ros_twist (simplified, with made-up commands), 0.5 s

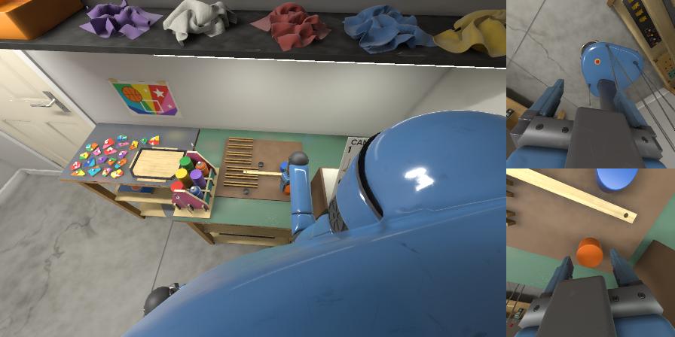R 372 -385 918, 0 0 -100, -4 -100 0, 70. L 172 220 885, 0 0 -100, 5 -100 0, 94. Base. Head -28 58. Camera 91 -32 1741, 47 -25 -85, -47 -88 0

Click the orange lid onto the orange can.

right_twist: {linear: {x: 0.000, y: 0.004, z: -0.067}, angular: {x: 0.00, y: 0.00, z: 0.00}}
right_gripper: {position: 0.070}
left_twist: {linear: {x: 0.000, y: 0.000, z: 0.000}, angular: {x: 0.00, y: 0.00, z: 0.00}}
left_gripper: {position: 0.094}
cmd_vel: {linear: {x: 0.000, y: 0.000}, angular: {z: 0.000}}
head: {pan: 0.00, tilt: 0.00}
